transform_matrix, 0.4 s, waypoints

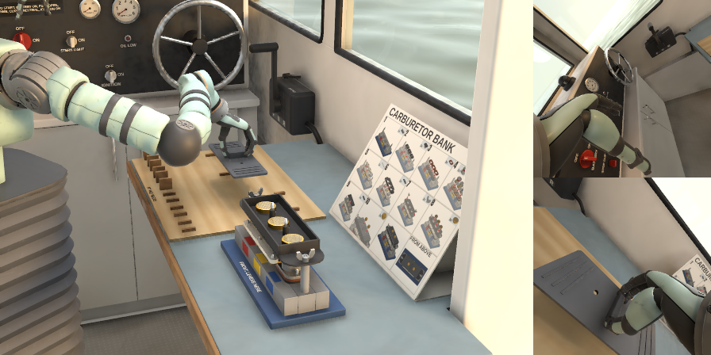R 480 -367 125, 1 0 -100, 83 -55 1, 37, tips 13 13 104, 18 65 106, 3 61 105. L 440 369 383, 0 0 -100, -100 0 0, 81, tips 13 10 103, 18 -89 104, 3 -89 105. Base. Camera -817 -1516 786, 72 58 -39, 63 -78 0
right matrix: 0.553 0.833 0.008 0.480 0.833 -0.553 0.002 -0.367 0.006 0.006 -1.000 0.125; gripper: 0.037; thumb: 0.013 0.013 0.104; index: 0.018 0.065 0.106; middle: 0.003 0.061 0.105
left matrix: -0.001 -1.000 0.002 0.440 -1.000 0.001 0.001 0.369 -0.001 -0.002 -1.000 0.383; gripper: 0.081; thumb: 0.013 0.010 0.103; index: 0.018 -0.089 0.104; middle: 0.003 -0.089 0.105
base: 0.000 0.000 0.000

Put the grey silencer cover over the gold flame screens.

right matrix: 0.546 0.838 -0.001 0.397 0.838 -0.546 -0.003 -0.477 -0.003 0.000 -1.000 0.173; gripper: 0.022; thumb: 0.013 0.024 0.103; index: 0.017 0.056 0.104; middle: 0.004 0.060 0.105
left matrix: -0.001 -1.000 0.002 0.440 -1.000 0.001 0.003 0.369 -0.003 -0.002 -1.000 0.383
